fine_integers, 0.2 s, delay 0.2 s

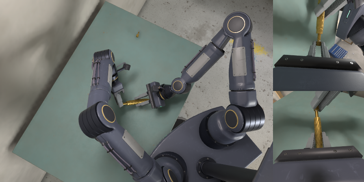R 380 52 67, 33 76 -56, 91 -41 0, 22. L 420 128 111, -67 22 -71, -73 -5 68, 15. Base. Camera 216 189 1212, 18 -14 -97, -61 -79 0
38034,5243,6728,-20133,-13065,-10624,2188,42006,12817,11051,18052,-18794,-9525,1516,0,0,0

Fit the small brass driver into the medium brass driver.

38043,5232,6808,-20132,-13069,-10645,0,41772,12202,10689,18110,-18746,-9665,28,3,-10,0
